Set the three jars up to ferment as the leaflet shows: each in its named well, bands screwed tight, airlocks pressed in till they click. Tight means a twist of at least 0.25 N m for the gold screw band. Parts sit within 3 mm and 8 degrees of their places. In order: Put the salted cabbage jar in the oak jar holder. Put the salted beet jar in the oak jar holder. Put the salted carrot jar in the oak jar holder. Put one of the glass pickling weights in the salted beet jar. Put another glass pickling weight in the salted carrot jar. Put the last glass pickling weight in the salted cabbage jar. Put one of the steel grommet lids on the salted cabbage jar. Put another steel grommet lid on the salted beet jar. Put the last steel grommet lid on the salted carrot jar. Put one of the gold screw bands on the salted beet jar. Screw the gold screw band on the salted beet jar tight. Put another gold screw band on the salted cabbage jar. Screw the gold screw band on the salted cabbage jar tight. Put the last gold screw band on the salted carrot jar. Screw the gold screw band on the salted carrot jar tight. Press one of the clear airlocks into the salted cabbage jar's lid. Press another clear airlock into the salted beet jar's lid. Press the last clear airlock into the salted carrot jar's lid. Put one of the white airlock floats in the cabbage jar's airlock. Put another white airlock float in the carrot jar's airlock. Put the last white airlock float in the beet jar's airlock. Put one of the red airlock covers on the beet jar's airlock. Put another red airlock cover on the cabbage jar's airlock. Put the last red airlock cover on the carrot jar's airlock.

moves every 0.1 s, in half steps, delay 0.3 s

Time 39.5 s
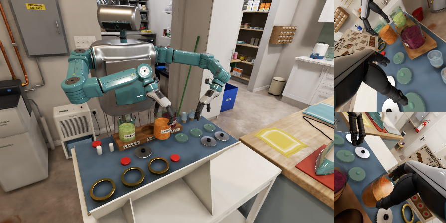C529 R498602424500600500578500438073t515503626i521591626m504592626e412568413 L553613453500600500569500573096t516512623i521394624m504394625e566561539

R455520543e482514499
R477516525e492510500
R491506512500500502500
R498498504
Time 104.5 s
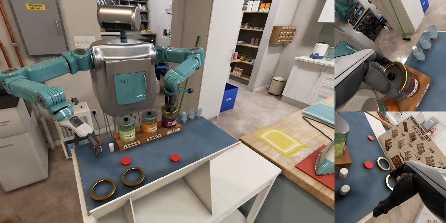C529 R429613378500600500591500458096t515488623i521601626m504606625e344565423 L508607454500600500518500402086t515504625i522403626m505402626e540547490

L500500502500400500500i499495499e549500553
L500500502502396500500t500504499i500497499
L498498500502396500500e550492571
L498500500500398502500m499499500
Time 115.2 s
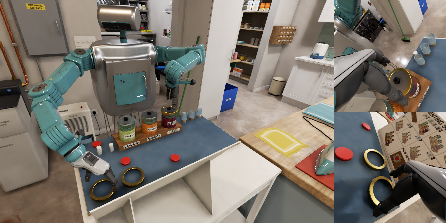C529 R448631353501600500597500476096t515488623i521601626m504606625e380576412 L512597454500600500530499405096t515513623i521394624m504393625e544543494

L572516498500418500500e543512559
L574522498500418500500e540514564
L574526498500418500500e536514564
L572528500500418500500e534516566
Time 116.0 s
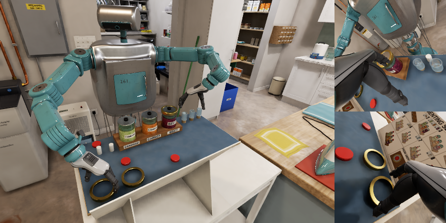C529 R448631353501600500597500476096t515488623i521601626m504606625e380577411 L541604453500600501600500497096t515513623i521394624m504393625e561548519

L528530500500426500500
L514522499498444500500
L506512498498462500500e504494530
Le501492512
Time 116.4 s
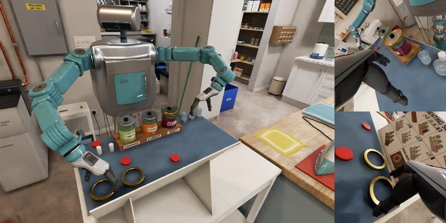C529 R448631353501600500597500476096t515488623i521601626m504606625e380576412 L551610453500600500587500549096t515513623i521394624m504393625e564550530

L500502500500496500500
hold
hold
hold
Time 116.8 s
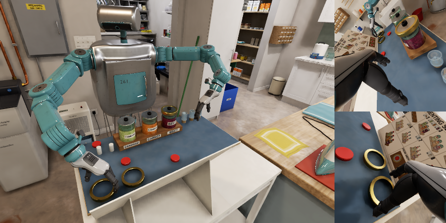C529 R448631353501600500597500476096t515488623i521601626m504606625e380576411 L553613452499600500569501573096t515513623i521394624m504393625e565549537

hold
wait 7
R502512498
R504524498
R504530498
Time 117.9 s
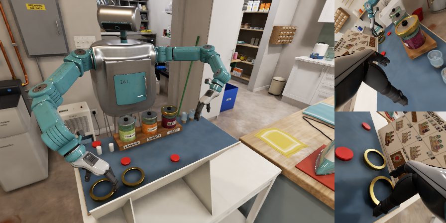C529 R448631353500600500597500476096t515488623i521601626m504606625e380576411 L553613453499600500569501573096t515513623i521394624m504393625e565549537

R502526500
hold
R500504500
hold
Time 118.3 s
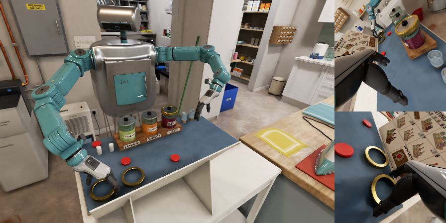C529 R449636353501600500597500476096t515488623i521601626m504606625e382578412 L553613452499600500569501573096t515513623i521394624m504393625e565549537

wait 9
Rt500506502i500501500m500498500
Rt500512502i500495500m500492500
Rt500515501i500491500m500488500
Rt500511500i500490499m500488500
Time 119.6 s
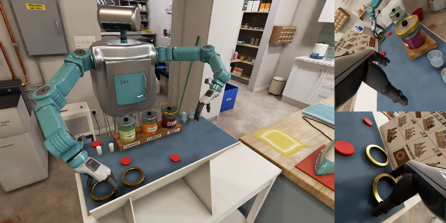C529 R449637353501600500597500476096t515489623i521601626m504606625e383579412 L553613453499600500569501573096t515513623i521394624m504393625e565549537

Rt500498500i500502500m500501500
Rt500504501i500499501m500502500
Rt500511502i499496502m500501500
Rt500513501i499492501m500497500
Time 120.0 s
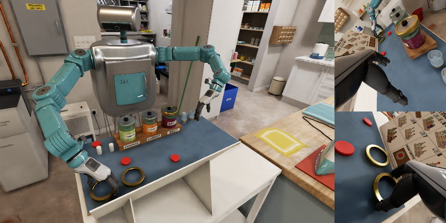C529 R449637353500600500597500476083t515497624i521595625m504596625e383579412 L553613453499600500569501573096t515513623i521394624m504393625e565549537

R500498500500498500500t500510501
R500492500500492500500t501511501i500490501m500495500
R502480502500482500500
R501468512500458500500
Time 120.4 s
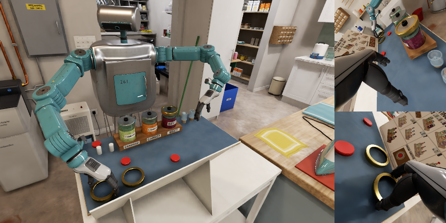C529 R449637353500600500597500476082t515500625i521597626m504598625e383579412 L553613453499600500569501573096t515513623i521394624m504393625e565549537

R502458526500434500500t500512501
R506448542500422500500
R507442558500418502500
R506440570500418502500e526462498
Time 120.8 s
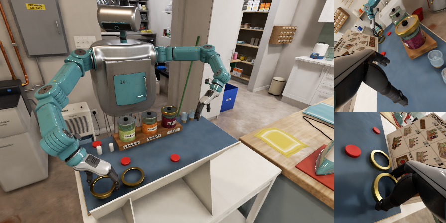C529 R449631355501600500600499505082t515499625i521596626m504597625e389576411 L553613452499600500569501573096t515513623i521394624m504393625e565549537

R505438580500420500500
R507440587500424500500
R507444589502426502500
R507446591502428502500
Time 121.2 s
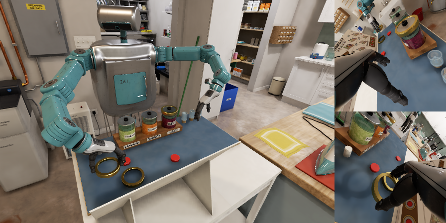C529 R451620367501600499584500554082t515499625i521596626m504597625e394570410 L553613452499600500569501572096t515513623i521394624m504393625e565549537

R509448593502428502500
R508452595500426502500e514480499
R508454597500424502500e516464497
R508460597502422502500e522448497
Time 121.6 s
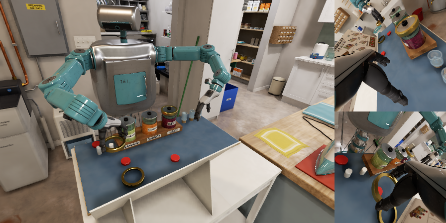C529 R453606388501600499538500592082t515499625i521596626m504597625e394567409 L553613452499600500569501572096t515513623i521394624m504393625e565549537

R509466593502420502500e526440502
R507476585502420502500e538436504
R506486576502418502500e541436510
R504502560502418500500e545438515
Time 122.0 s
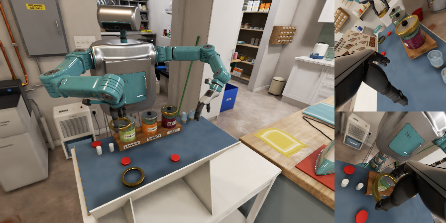C529 R455599406501600499489501599082t515499625i521596626m504597625e397560409 L553613453499600500569501573096t515513623i521394624m504393625e565549537

R503512544500420500500e545442519
R502518526500436502500e539456518
R501518512500454500500e527470514
R500512504500476500500e514486507
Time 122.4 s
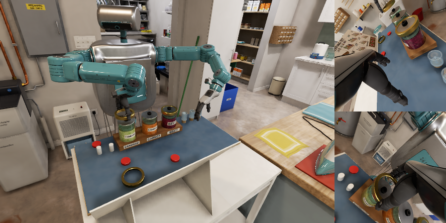C529 R456597421501600499430501571082t515499625i521596626m504597625e407544412 L553613453499600500569501573096t515513623i521394624m504393625e565549537

R500504500500492500500e506492504
R500500500e502500500
hold
hold
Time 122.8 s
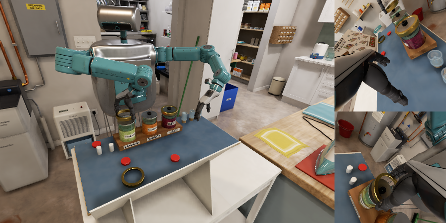C529 R456600423500600500416500554082t515499625i521596626m504597625e411540414 L553613453499600500569501573096t515513623i521394624m504393625e565549537

hold
hold
R498500500
hold
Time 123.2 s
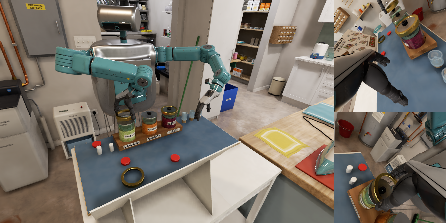C529 R456600423500600500416500554082t515499625i521596626m504597625e411540414 L553613452499600500569501573096t515513623i521394624m504393625e565549537

hold
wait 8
R502514498
R502526496
R502528498
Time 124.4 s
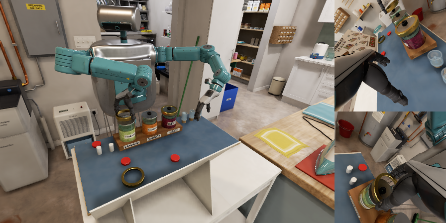C529 R456600423500600500416501554082t515499625i521596626m504597625e411540414 L553613453499600500569501573096t515513623i521394624m504393625e565549537

R500522500
R500516500
R500512500500504500500
R500508500500524500500e492500498
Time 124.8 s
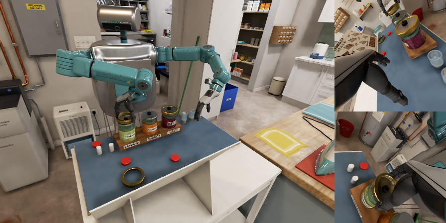C529 R456605422500600500416500554082t515499625i521596626m504597625e411543413 L553613452499600500569501573096t515513623i521394624m504393625e565549537

R498502500500552500500e478498493
R498502500500578498500
R498502500500594498500e435508482
R498502502500602498500e427500484
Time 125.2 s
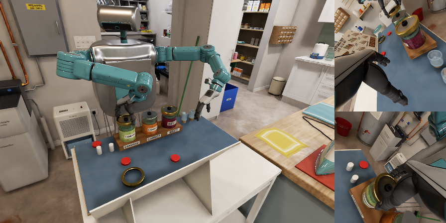C529 R456607422500600500420500560082t515499625i521596626m504597625e411544413 L553613453499600500569501573096t515513623i521394624m504393625e565549537

R500502502500604500500t501511501
R500502502500606498500e406494493
R500502502500604498500 L500500500
R500502502500604498500e406484504
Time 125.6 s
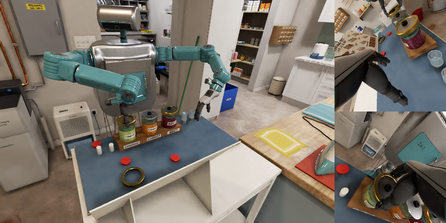C529 R456607422500600499472501596082t515499625i522596626m504597625e399544410 L553613452499600500569501572096t515513623i521394624m504393625e565549537

R500502502500604498500
R502502502500604498500e425464520
R502502502500600500500
R502500500502588500500e469456520
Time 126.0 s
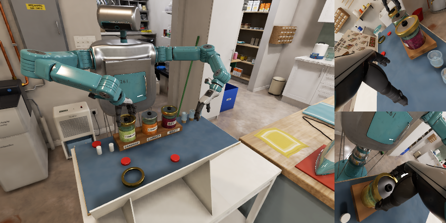C529 R456607423500600499556501583082t516499625i522596626m504597625e375541411 L553613453499600500569501573096t515513623i521394624m504393625e565549537

R502500500502574498500
R502502500500564498500e503448518
R502502502500556500500e503472510
R502502502502556502500e494510498
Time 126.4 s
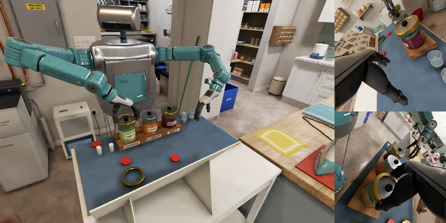C529 R456607423500600499594501535082t516499625i522596626m504597625e368534414 L553613453499600500569501573096t515513623i521394624m504393625e565549537

R502502502502562500500e491544487
R502502500500576500500e501556480
R504502498500588500500
R504502498500598500500
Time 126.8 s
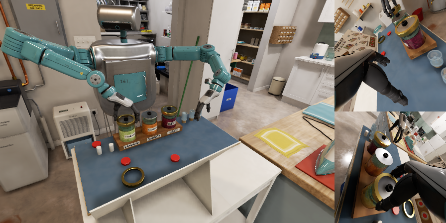C529 R456607424500600500600500493082t514499625i521596626m503597625e367528416 L553613453499600500569501573096t515513623i521394624m504393625e565549537

R504500498500604500500t503512501i499492501e595496486
R504502496498606500500e615486493
R504502496498606500500
R502500498500606502500e616488511
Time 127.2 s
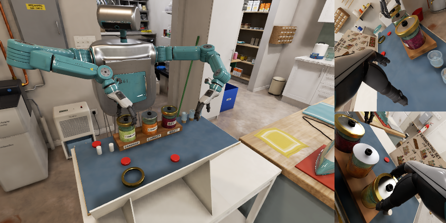C529 R457607424500600501578500437082t514499625i521596626m503597625e373536412 L553613453499600500569501573096t515513623i521394624m504393625e565549537

R502502496500606502500
R502502496500606502500e591506517
R500502498502604502500e577490525
R500500498502592502500e562472530
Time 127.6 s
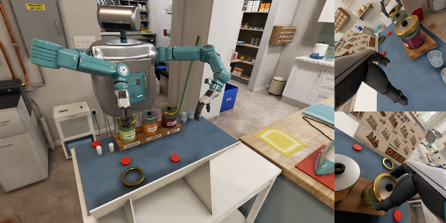C529 R457607423501600500503500400082t515499625i521595626m503596625e401533413 L553613453500600500569501572096t515513623i521394624m504393625e565549537

R500500498500574502500e543480523
R500500500500546502500
R500500500
R500500500502504500500
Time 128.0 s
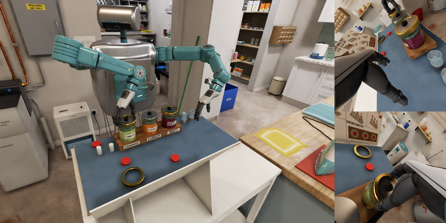C529 R457608423501600500443500418082t515498625i521595626m503596625e412531417 L553613453499600500569501573096t515513623i521394624m504393625e565549537

hold
hold
hold
hold
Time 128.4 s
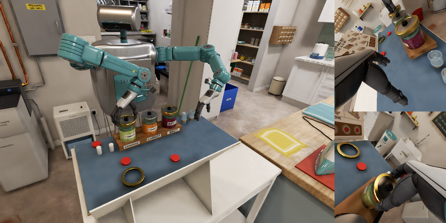C529 R457608422501600499428500431082t515499625i521595626m503596625e415530418 L553613453499600500569501573096t515513623i521394624m504393625e565549537

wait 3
R500498500t501507501i500496501m501498501
Rt500501500i500499500m500499500
R500498498500502500500t500499500i500501500m500501500
R500500498500500500500t500498500i500501500m500501500
R500500500500492500500t500498500i500502500m500502500
R500500502500478500500t500498500i500503500m500503500
R500500500500448500500t500494499i500507499m500508500
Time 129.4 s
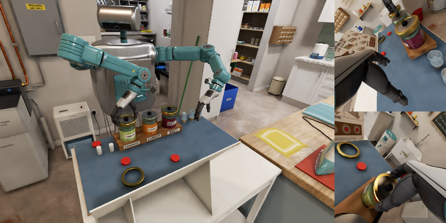C529 R457607422500600500427500431085t515497625i521597626m503597625e415530418 L553613453499600500569501573096t515513623i521394624m504393625e565549537

R500500500500416500500t500493499i500506499m500508500e458482492
R498500502500400500500i500504499
R498500504500398500500e429482488
R498500502500400500500i500501500m501500500
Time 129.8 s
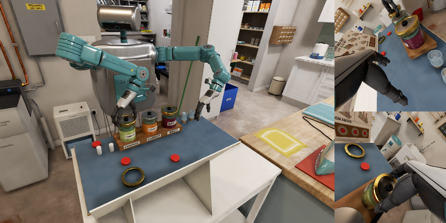C529 R457607422500600500442500419092t515494624i521601626m503601626e412529417 L553613453499600500569501573096t515513623i521394624m504393625e565549537

R498500502500400500500t500499500e403498486
R498500502500398500500
R498498500500400500500e392510498
R500500500500414500500e406522499
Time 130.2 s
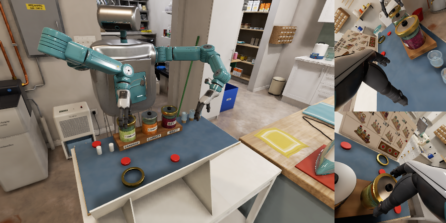C529 R457608423500600500512500401096t515489623i521605624m504606626e398526415 L553613453499600500569501573096t515513623i521394624m504393625e565549537

R500500500500434498500
R500500498500464498500e458520500
hold
hold
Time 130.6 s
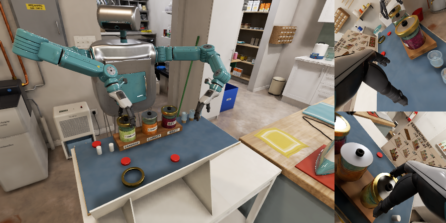C529 R457607423500600499574500433096t515488623i521604625m504606626e377528414 L553613453499600500569501573096t515513623i521394624m504393625e565549537

hold
hold
hold
hold
